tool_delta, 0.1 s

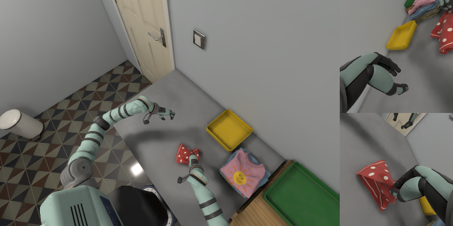R 21 903 173, -4 100 4, 4 -4 100, 0, tips 14 37 102, 14 49 105, 4 45 104. L -105 847 420, 6 100 1, -99 6 -11, 31, tips 12 -17 105, 18 -60 105, 3 -61 105. Base. Camera 983, -10 88 47, 99 11 0

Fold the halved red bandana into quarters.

R498495507500500501500t502519490i503482492m500493497 L502491505500500504499t500500500i500500500m500500500
